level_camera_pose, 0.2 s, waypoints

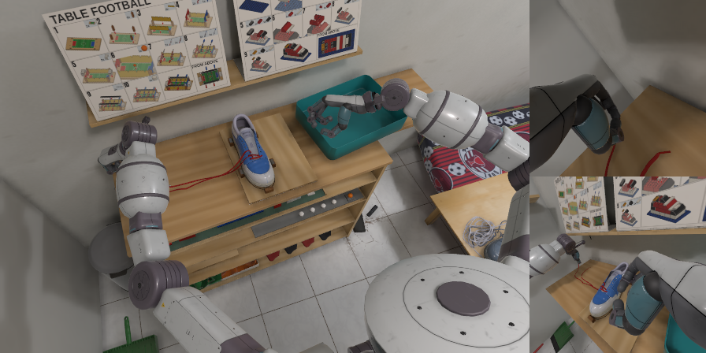R 170 817 705, -55 70 -45, -68 -7 73, 7, tips 24 39 133, 26 78 135, 9 54 93. L -510 995 664, -6 100 -1, 100 6 6, 0, tips 24 -49 133, 28 -65 135, 9 -55 79. Base. Camera 1826, 0 84 54, 100 0 0
R542704426445570455432493573007t500500500i500500500m500500500 L373749416494600499600506506000t500500500i500500500m500500500 B500500500

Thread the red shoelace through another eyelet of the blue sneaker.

Rt500499500 L374746414496600504600504501000t501491495i502509495
